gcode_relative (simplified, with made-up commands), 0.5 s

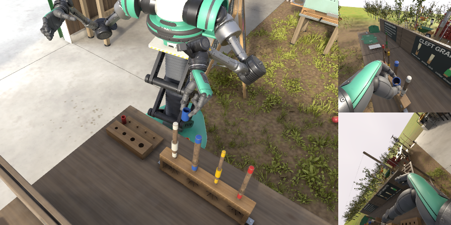R 489 -270 424, 35 94 4, 93 -34 -10, 96, tips 15 -12 123, 21 106 124, 4 106 125, -13 107 122, -28 104 102. L 573 330 312, 59 -24 -77, -37 -93 1, 11, tips 15 -29 124, 15 -65 125, 6 -45 62, -10 -42 56, -22 -41 51. Base. Camera 1144 567 953, -61 -32 -73, -47 88 0

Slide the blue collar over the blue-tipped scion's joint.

T2 G91 G1 X50.5 Y65.3 Z27.8 A-0.4 B-0.9 C3.5 S0.0
